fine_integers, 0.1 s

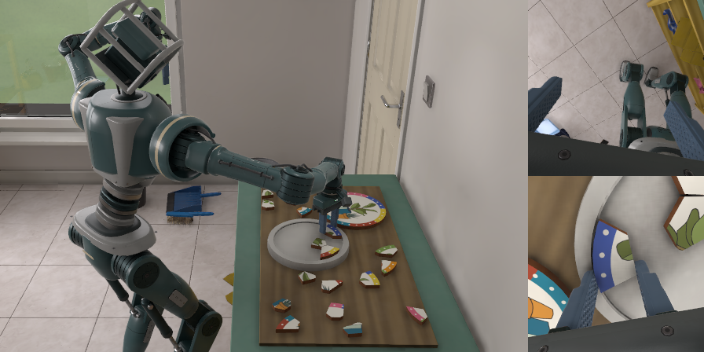R 444 -422 51, 0 -1 -100, -100 6 0, 41. L 329 301 399, 0 -1 -100, 0 -100 1, 110. Base. Camera -791 -1342 1033, 63 62 -47, 70 -71 1
44446,-42182,5065,21523,-22785,70,4062,32905,30074,39876,31334,-15,28,11000,0,0,0

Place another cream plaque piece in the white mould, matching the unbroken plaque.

44444,-42187,5084,21423,-22878,69,5062,32886,30054,39859,31333,-16,27,11000,-22,-8,-1
